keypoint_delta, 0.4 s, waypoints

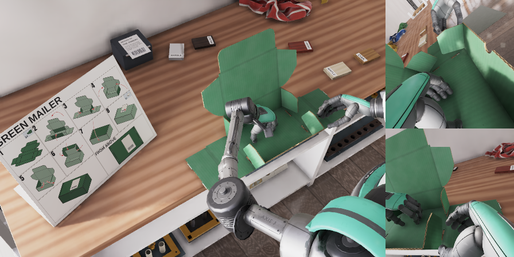R 418 1013 843, -76 56 -31, -39 -1 92, 38, tips 15 21 124, 21 74 125, 4 74 125, -13 74 122, -28 76 109. L 216 1057 814, 0 100 1, -79 1 -62, 50, tips 15 -16 124, 21 -81 126, 4 -81 125, -13 -82 121, -28 -85 109. Base. Camera 1924, -1 78 62, 100 1 0

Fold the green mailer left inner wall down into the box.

R468429547601552483564551445t500502501i500498500m500500500r500498500l500499500 L498514499495500494502501499t500503500i500500500m500500499r500500500 B500500500
